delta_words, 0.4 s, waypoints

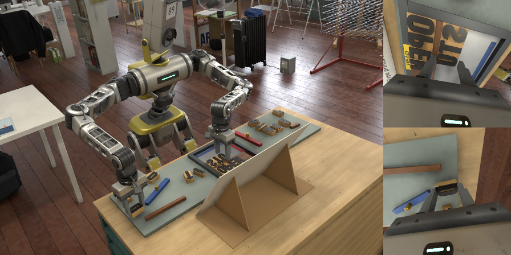R -285 850 927, 0 100 0, -72 0 -69, 50. L 45 849 1203, 0 100 0, -61 0 79, 53. Base. Camera 904, -5 51 86, 100 10 0

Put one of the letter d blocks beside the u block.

R right 34 up 30 away 30 cw 9 close 8 L right 17 up 21 away 28 cw 11 B500500500
